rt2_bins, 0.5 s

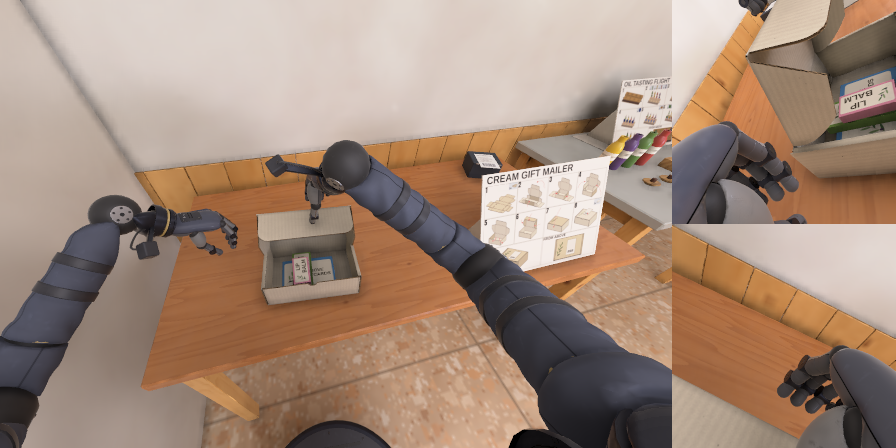R 569 -14 1015, 10 21 -97, 100 1 10, 58, tips 15 11 124, 21 83 125, 4 84 125, -12 84 121, -27 86 109. L 564 212 914, 9 -15 -98, -50 85 -17, 19, tips 15 -30 124, 21 -63 126, 4 -64 126, -12 -64 122, -28 -66 109. Base. Head -8 44. Camera 131 -11 1379, 71 -10 -69, -14 -99 0

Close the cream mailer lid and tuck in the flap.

0 123 128 119 128 127 128 98 128 128 129 128 128 128 128 128 128 128 128 128 128 128 128 128 128 128 128 128 128 206 128 128 128 128 128 128 128 128 128 128 128 128 128 128 128 128 128 128 128 128
